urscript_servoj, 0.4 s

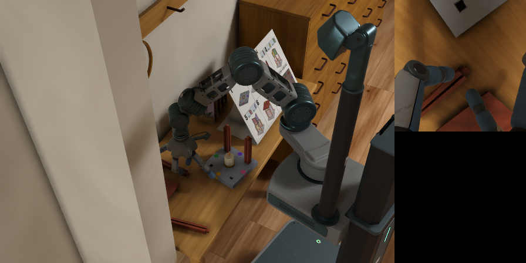R joints 22 -71 36 98 0 45 -52, 486 247 849, 0 0 -100, -18 98 0, 30, tips 0 -24 158, 124 0 139, 0 24 157, -124 0 138. Torso joints 585. Base. Camera -423 1075 2224, 51 -51 -70, -74 -67 -6
servoj([0.3902, -1.2418, 0.6338, 1.7184, 0.0043, 0.7908, -0.9027])
rq_move(208)
set_thumb([0.000, -0.024, 0.158])
set_index([0.124, 0.000, 0.139])
set_middle([0.000, 0.024, 0.157])
set_ring([-0.124, 0.000, 0.138])
set_torso([0.585])
set_base([0.000, 0.000, 0.0000])

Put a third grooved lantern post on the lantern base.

servoj([0.4322, -1.2869, 0.7246, 1.6883, 0.0040, 0.7279, -0.8990])
set_thumb([0.000, -0.024, 0.157])
set_index([0.123, 0.000, 0.139])
set_torso([0.586])
set_base([0.000, 0.000, -0.0003])
